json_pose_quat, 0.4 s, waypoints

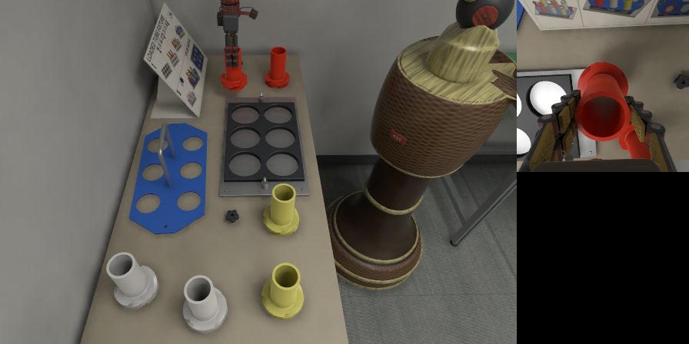R 412 -635 183, 0 -1 -100, -60 -80 1, 64. Base. Camera 1051 338 895, -40 -50 -77, -79 61 1
{"arm": {"position": [0.412, -0.635, 0.183], "rotation": [0.007, 0.949, -0.316, 0.000], "gripper": 0.064}, "base": [0.000, 0.000, 0.000]}

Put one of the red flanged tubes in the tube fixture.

{"arm": {"position": [0.487, -0.490, 0.195], "rotation": [0.002, 0.949, -0.317, 0.000], "gripper": 0.055}}
